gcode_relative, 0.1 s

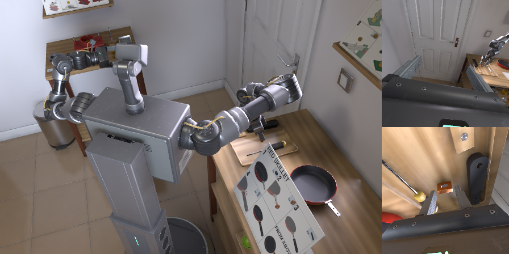R 493 -383 902, 16 -30 -94, 87 49 0, 45. L 495 349 1241, 67 -72 -15, -74 -67 -12, 110. Base. Camera -673 -568 2162, 63 31 -71, 37 -92 -7

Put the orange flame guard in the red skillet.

G4 P0
